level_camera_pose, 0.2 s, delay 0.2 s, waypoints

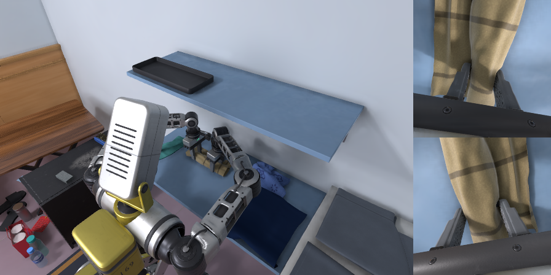R 25 857 845, -9 99 8, 65 0 76, 53. L -73 857 926, 7 100 -6, -65 0 -76, 36. Base. Camera 873, -2 63 78, 100 3 0
R506714461491599508565500576053 L482714482507600494435500424036 B500500500

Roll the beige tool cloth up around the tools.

R506714461491599508565500576044 L482714482507600494435500424033
